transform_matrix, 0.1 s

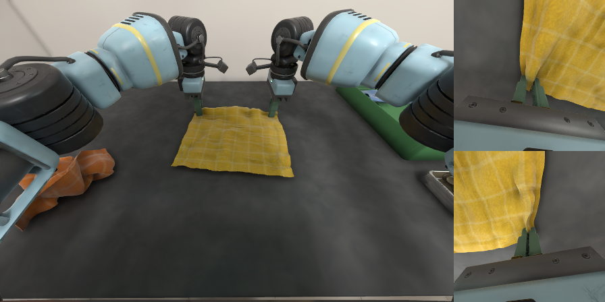R 683 -150 14, 0 0 -100, 100 0 0, 2. L 694 94 14, 0 0 -100, -100 0 0, 13. Base. Head 0 49. Camera 250 0 311, 66 0 -75, 0 -100 0
right matrix: 0.000 1.000 0.003 0.683 1.000 0.000 0.004 -0.150 0.004 0.003 -1.000 0.014; gripper: 0.002
left matrix: 0.004 -1.000 0.003 0.694 -1.000 -0.004 -0.004 0.094 0.004 -0.003 -1.000 0.014; gripper: 0.013
base: 0.000 0.000 0.000
head: 0.001 0.850

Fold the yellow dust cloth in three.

right matrix: -0.001 1.000 -0.001 0.683 1.000 0.001 0.003 -0.150 0.003 -0.001 -1.000 0.012; gripper: 0.000
left matrix: 0.005 -1.000 -0.001 0.691 -1.000 -0.005 -0.004 0.094 0.004 0.001 -1.000 0.011; gripper: 0.007
head: 0.001 0.847
